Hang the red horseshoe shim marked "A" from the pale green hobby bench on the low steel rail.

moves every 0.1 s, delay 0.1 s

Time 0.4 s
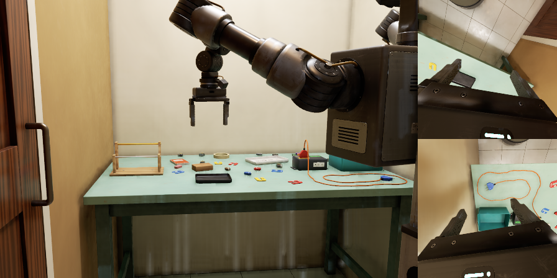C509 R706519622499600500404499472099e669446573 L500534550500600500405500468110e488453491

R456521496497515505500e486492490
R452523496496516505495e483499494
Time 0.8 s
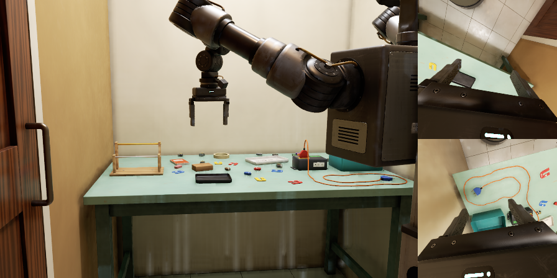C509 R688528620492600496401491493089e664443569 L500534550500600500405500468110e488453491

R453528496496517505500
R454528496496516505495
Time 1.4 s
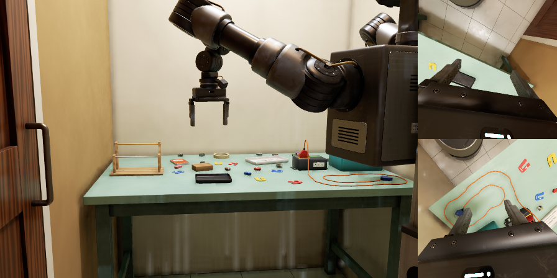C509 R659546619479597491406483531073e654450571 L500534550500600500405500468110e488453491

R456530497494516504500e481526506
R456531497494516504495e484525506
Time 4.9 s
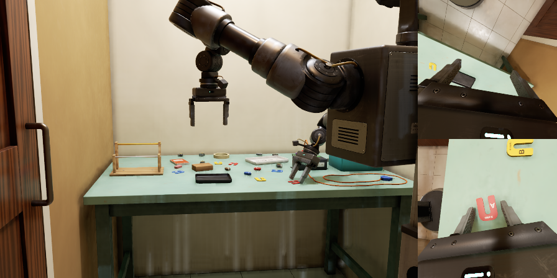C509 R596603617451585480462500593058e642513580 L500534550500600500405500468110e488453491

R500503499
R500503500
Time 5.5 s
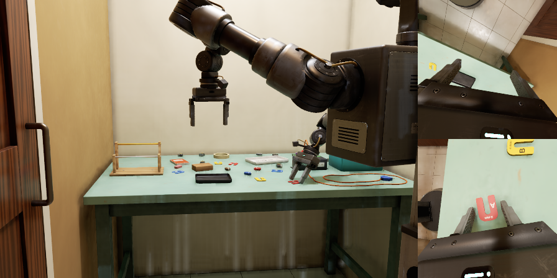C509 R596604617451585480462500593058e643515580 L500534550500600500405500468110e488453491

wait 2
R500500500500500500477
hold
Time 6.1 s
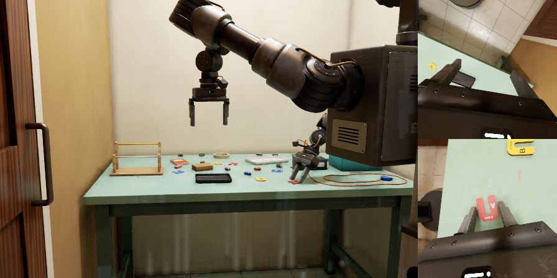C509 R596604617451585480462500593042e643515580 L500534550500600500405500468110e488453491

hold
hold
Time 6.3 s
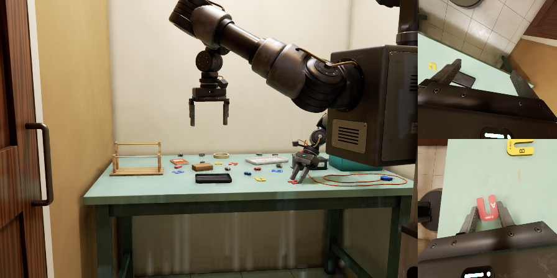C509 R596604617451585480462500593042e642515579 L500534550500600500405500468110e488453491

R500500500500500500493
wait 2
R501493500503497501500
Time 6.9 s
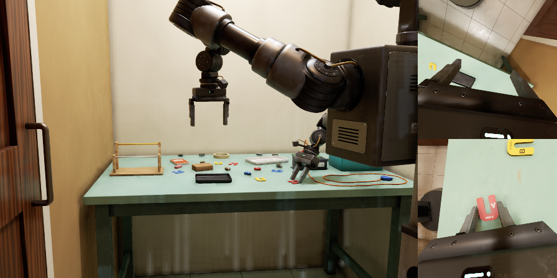C509 R596603617451585481461498592042e642514579 L500534550500600500405500468110e488453491

R510460505520483503500
R518454512524480503500e477457485 Le500500500
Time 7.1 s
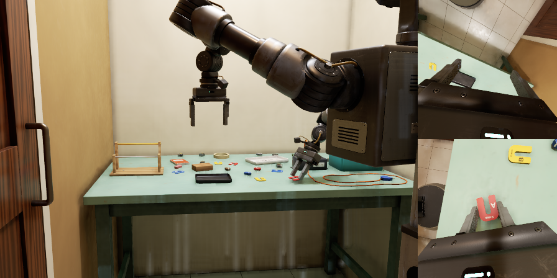C509 R597597618451586485454489588042e635507577 L500534550500600500405500468110e488453491

R525456517525478502500e491455491
R531460522525477500500e503460499
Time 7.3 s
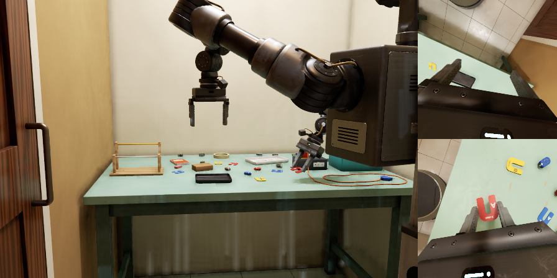C509 R600588620451587493443473577042e630498573 L500534550500600500405500468110e488453491

R533465524525477499500e508467502
R535468526525477498500e509475502
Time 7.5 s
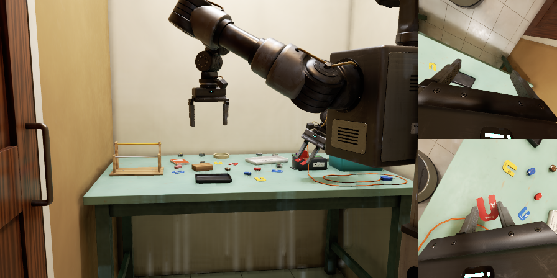C509 R607579624451587501431460561042e630489572 L500534550500600500405500468110e488453491

R536469527526477497500e514474504
R537471528526478496500e516479506
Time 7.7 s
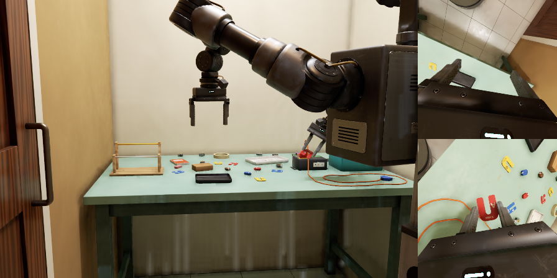C509 R614572629451587509422452541042e632483573 L500534550500600500405500468110e488453491

R537472528525478496500
R537472529525478494500e517486507
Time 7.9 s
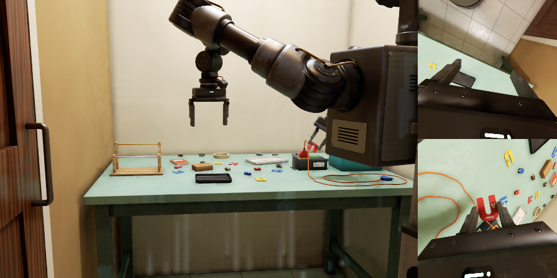C509 R622566635451586518416449518042e635478574 L500534550500600500405500468110e488453491

R536471529525479493500e520483507
R532472526523481493500e517486505
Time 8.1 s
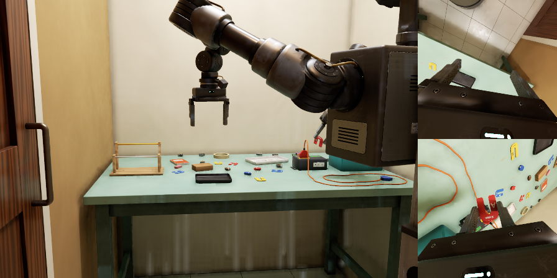C509 R630560641452584525413451495042e639476575 L500534550500600500405500468110e488453491

R527475522520484493500e513491504
R518481515514489495500
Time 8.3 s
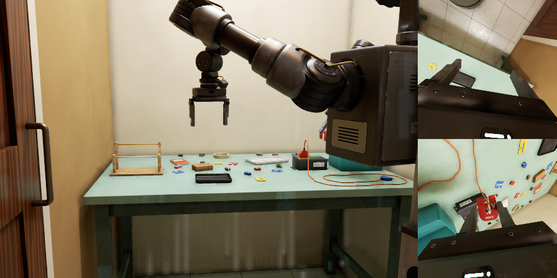C509 R637554646452582532413459475042e643472577 L500534550500600500405500468110e488453491

R511488509509494497500
R505495504504497498500
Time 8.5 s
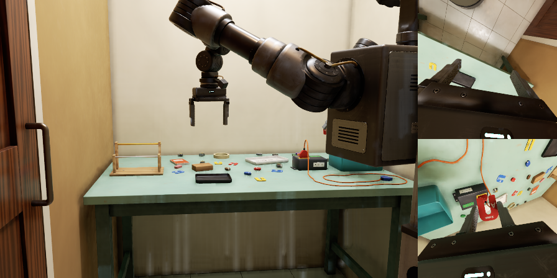C509 R641550650452580537414466463042e645471577 L500534550500600500405500468110e488452491

hold
hold
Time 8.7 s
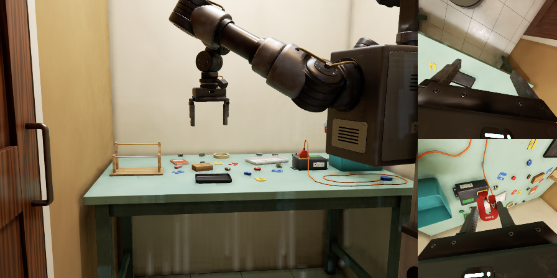C509 R642549651453579539414468459042e645471577 L500534550500600500405500468110e488453491

hold
B501500502
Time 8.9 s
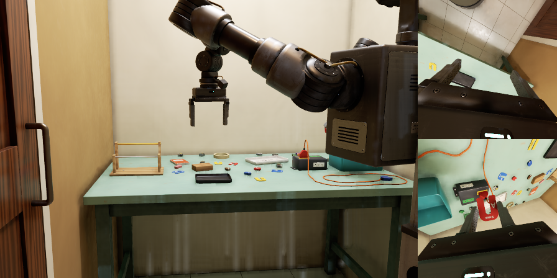C509 R642549651453579539414469459042e645471577 L500534550500600500405500468110e488453491

B504500508
B509500518
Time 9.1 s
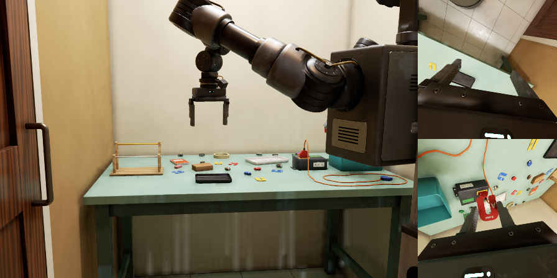C509 R641548651453579538414469459042e645471577 L500534550500600500405500468110e488453491

B514500528
R497501501 L498501500 B519501537
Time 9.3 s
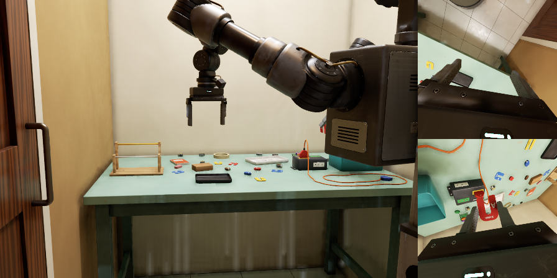C509 R635548653451579537416469456042e642471579 L497534548500600500406500465110e487453489

L498501500 B523501546
R497500500 B527501552
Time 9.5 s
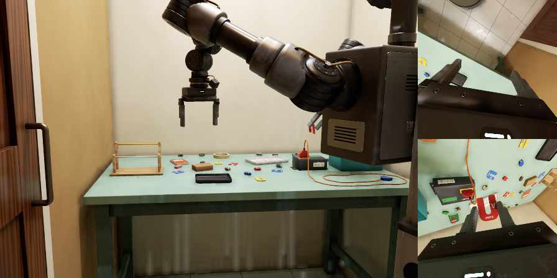C509 R621549658449579534419469451042e633471584 L489534543500600500409500459110e484452485

L499500499 B531502559
B533502565
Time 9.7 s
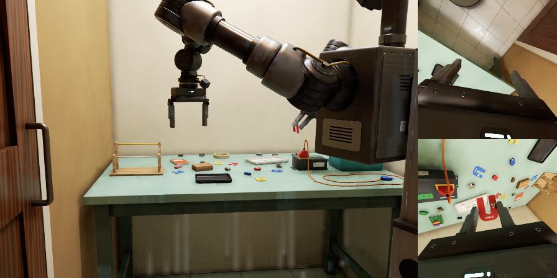C509 R602548662447579529423469445042e621471589 L481534537500600500413500451110e480453479

R498500500 B535502570
B538503574
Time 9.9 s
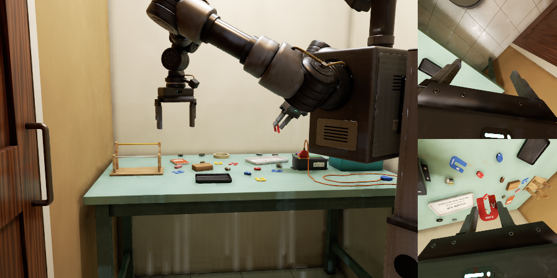C509 R578549665444579524429469437042e606471594 L470534529500600500418500443110e476453470

B540503579
L499501499 B541503578
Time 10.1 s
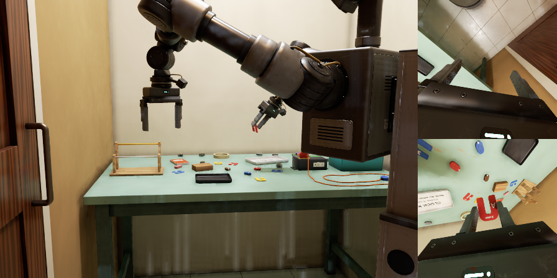C509 R550549666441579517437469429042e587471598 L460534517500600500426500433110e473453460

B541503579
B541503580
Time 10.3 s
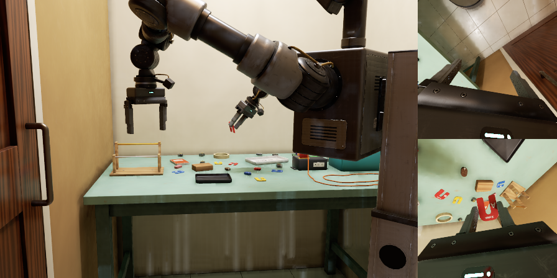C509 R523549663440579510446469422042e568471600 L451534504500600500434500425110e470453450

R500499499 B540503578
B538503575
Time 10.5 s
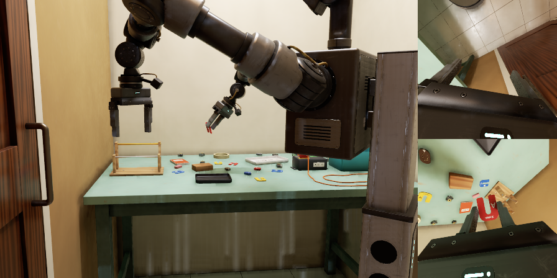C509 R495549657439579502456469416042e547471600 L443534491500600500444500417110e469453438

B536503572
L501499499 B534503567
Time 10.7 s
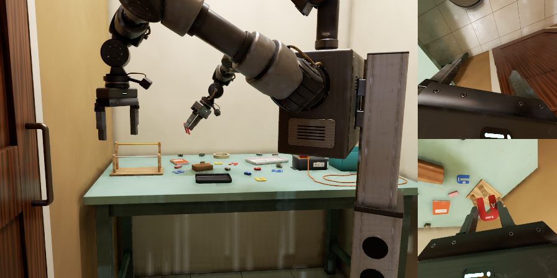C509 R470549647439579495466469411042e528471597 L438534476500600500454500411110e470453428

B531502559
B528502552
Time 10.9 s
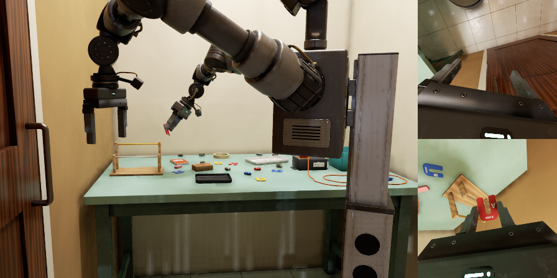C509 R449549637440579489475469408042e511471593 L434534463500600500463500407110e471453418

R502500501500500501500 L501499501 B524502545
B520501538
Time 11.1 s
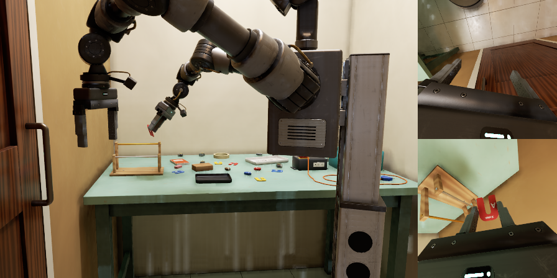C509 R433549628441579484483469407042e498471588 L432534454500600500470500404110e473453411

R502499501 L501499501 B515501529
B511501522
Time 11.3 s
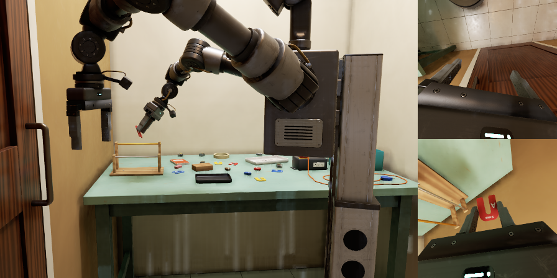C509 R423549621442579482488469406042e489471584 L431535447500600500475500403110e474453406

B506501513
R502499502 L501499502
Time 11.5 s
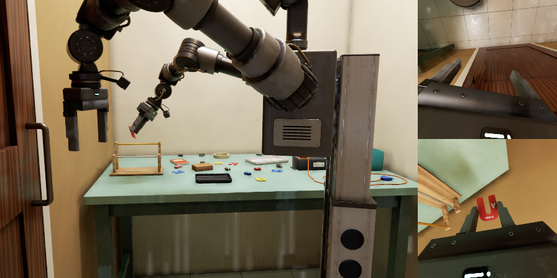C509 R418549617442579480490469406042e484471582 L431534444500600500478500402110e475453403

hold
L501499501
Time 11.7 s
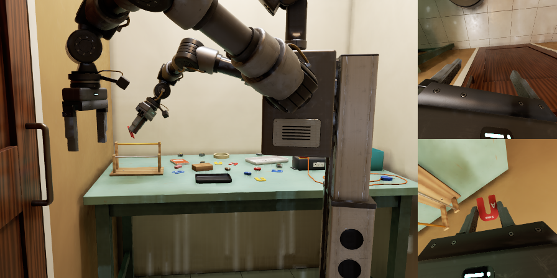C509 R418549617442579480490469406042e483471582 L431534444500600500478500402110e475453403

hold
hold
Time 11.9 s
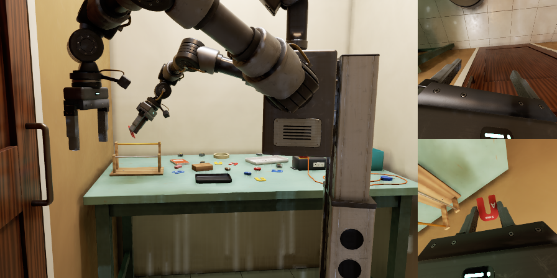C509 R418548618442579480491469406042e483471582 L431534444500600500478500402110e475453403

hold
hold
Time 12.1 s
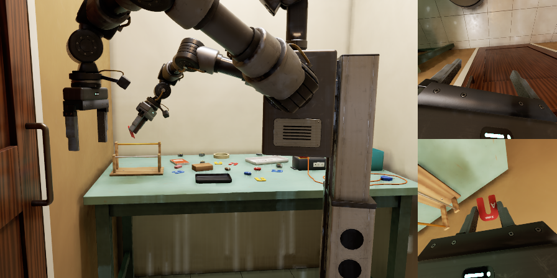C509 R418549617442579480491469406042e483471582 L431534443500600500479500402110e475453403

hold
R499502506501499501500 B500500500
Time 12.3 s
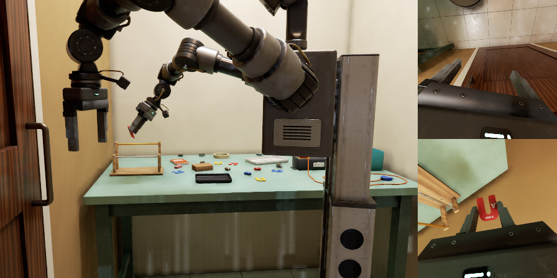C509 R418549617442579479491469406042e483471582 L431534443500600500479500402110e476453402

R497506514503497502500
R495514525505495504500
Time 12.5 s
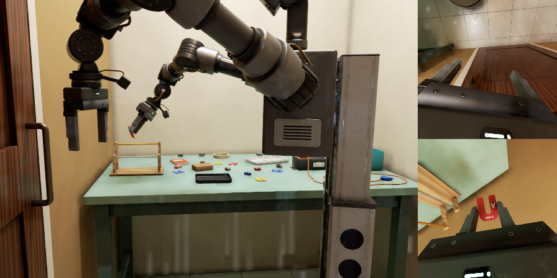C509 R418549619442579480492470405042e482471582 L431534443500600500479500402110e476453402

R493521534507493506500
R493526539509492507500
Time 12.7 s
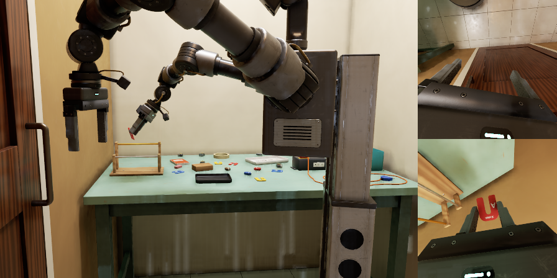C509 R416552624440578480497474404042e482474587 L431534443500600500479500402110e476453402

R492528540510492507500
R492529540510492507500
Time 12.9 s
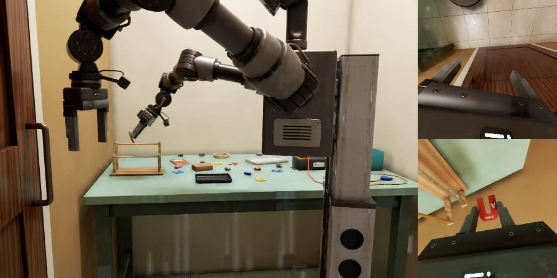C509 R415558633438576482504480402042e482480593 L431534444500600500479500402110e476453402

R492529539510492507500e504540531
R493526536510493506500e504542525
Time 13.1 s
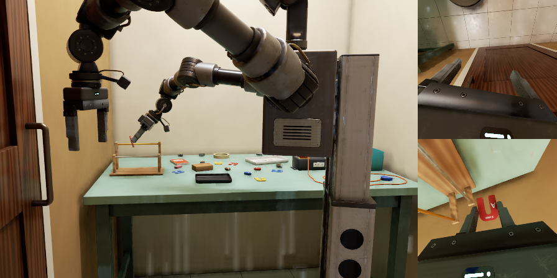C509 R413564641435575483511487401042e482486601 L431534443500600500479500402110e476453402

R494522531508494505500e505537523
R495514523506496504500e507526517
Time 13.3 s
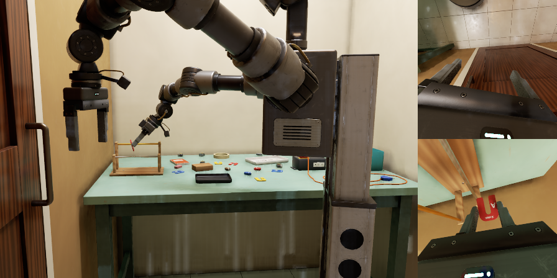C509 R412570648434573485516495401042e484495607 L431534444500600500479500402110e476453402

R497507514504497503500e505515511
R499505506e502509504
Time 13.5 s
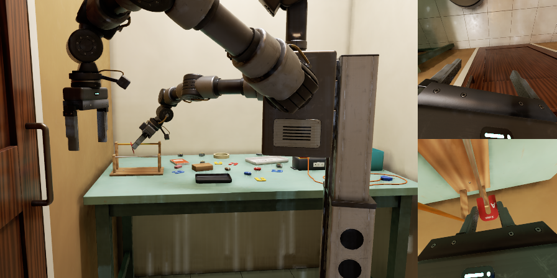C509 R411572652432572486519499402042e485501611 L431534444500600500479500402110e476453402

R500504502e500507500
hold
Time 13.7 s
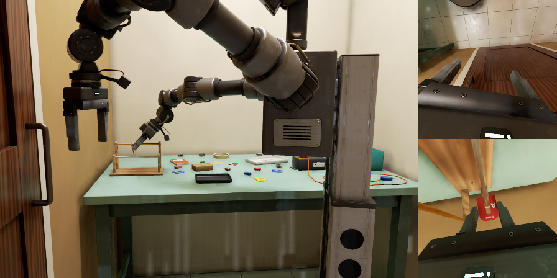C509 R411573654432572486520500402042e486503612 L431534444500600500479500402110e476452402

hold
hold
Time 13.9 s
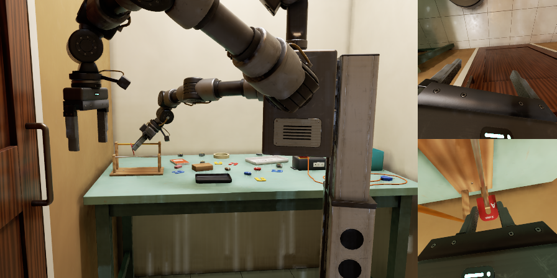C509 R411574654432572486520500402042e486505612 L431534443500600500479500402110e475453402

hold
R500500500
R500502500500501500500
R500504501500503500500
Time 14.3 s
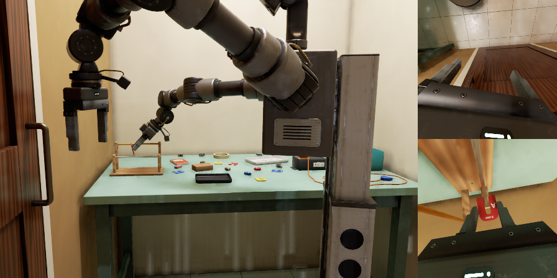C509 R411574654432572486520500402042e486504612 L431534443500600500479500402110e475453402

R500505500500504500500e495506488
R500505500500505500500e496507487
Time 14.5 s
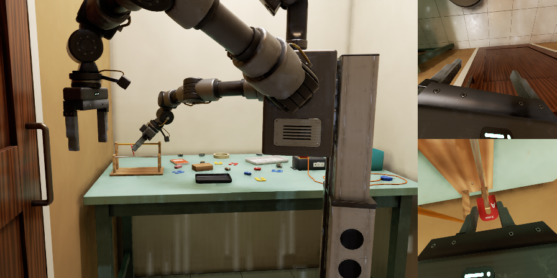C509 R411575654432572487518500402042e485505611 L431534443500600500479500402110e475453402

R500506499500504500500e496507488
R500506500500504500500e496506489
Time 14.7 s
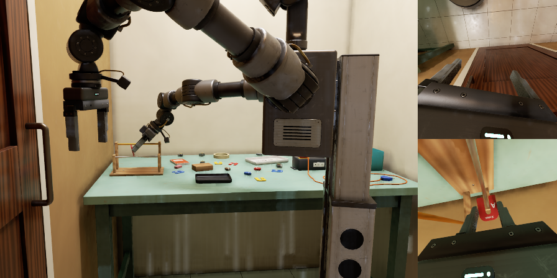C509 R411576654431572489515500401042e484506608 L431534443500600500479500402110e476453402

R500506500500504500500e496505489
R500505500500504500500e497504490
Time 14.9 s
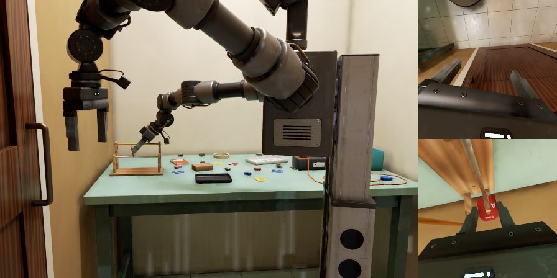C509 R411577654431572491512500401042e484508606 L431534443500600500479500402110e475453402

R500505500e498506493
R500506500e499505497
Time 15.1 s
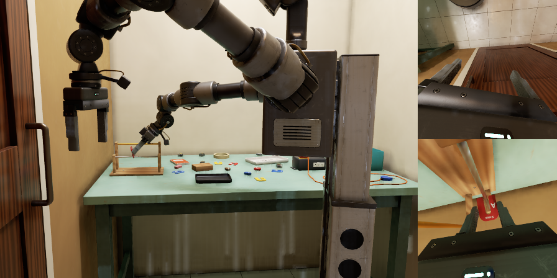C509 R411578654431572493509500400042e483509604 L431534443500600500479500402110e476452402

R500506500
R500505500
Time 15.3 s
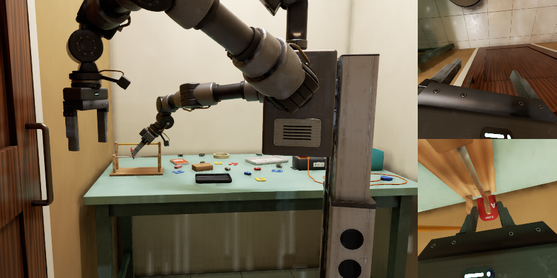C509 R411579653431572494509500400042e483510604 L431534443500600500479500402110e475453402

R501505500
R501505500
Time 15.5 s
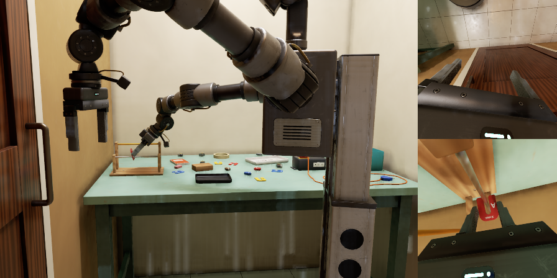C509 R411580654431572494509500400042e483511604 L431534443500600500479500402110e475453402

R500505500
R500505500
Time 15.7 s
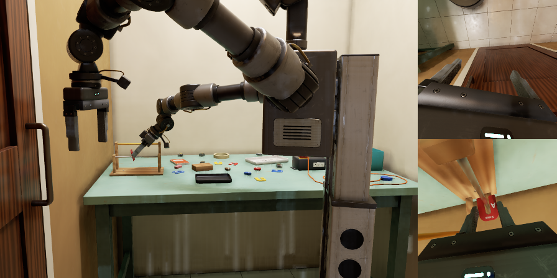C509 R411582653431572494509500400042e483511604 L431534443500600500479500402110e476453402

R500506500
R500506500
